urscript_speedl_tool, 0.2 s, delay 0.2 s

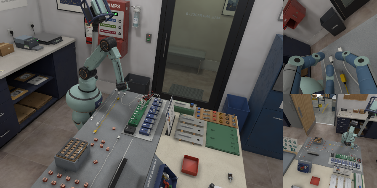R -83 1008 1725, 4 53 85, 21 82 -52, 26, tips 0 -21 146, 19 11 147, -18 11 147. Base. Camera 2023, 4 53 85, 100 -8 0

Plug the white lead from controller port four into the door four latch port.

speedl(in_tool([-0.030, 0.115, 0.121, 0.03, 0.31, 0.54]), a=5)
rq_move(207)
set_thumb([0.000, 0.000, 0.000])
set_index([0.000, 0.000, 0.000])
set_middle([0.000, 0.000, 0.000])
set_base([0.000, 0.000, 0.00])
